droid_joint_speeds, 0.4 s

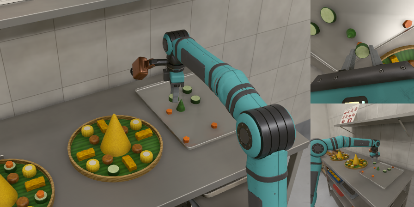R joints 1 13 85 0 82 -76, 791 -9 94, 0 0 -100, -97 26 0, 37. Base. Camera -423 566 1023, 75 -31 -58, -37 -93 2

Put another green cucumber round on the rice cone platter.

[-0.33, 0.02, -0.05, 0.00, 0.03, 0.33, 0.68, 0.000, 0.000, 0.000]
